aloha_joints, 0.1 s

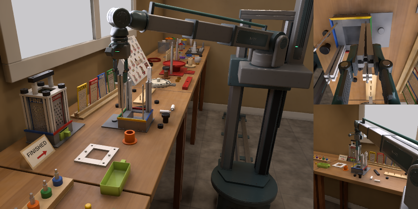R joints 46 99 201 201 0 -99 -47, 639 -614 223, 0 0 -100, 2 -100 0, 21. Torso joints 690. Base. Camera 1564 -239 508, -90 -22 -37, -24 97 2
[0.808, 1.724, 0.201, 0.201, 0.003, -1.726, -0.829, 0.22, 0.690, 0.000, 0.000, 0.000]

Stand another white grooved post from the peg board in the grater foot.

[0.808, 1.680, 0.198, 0.198, 0.003, -1.680, -0.829, 0.13, 0.690, 0.000, 0.000, 0.000]
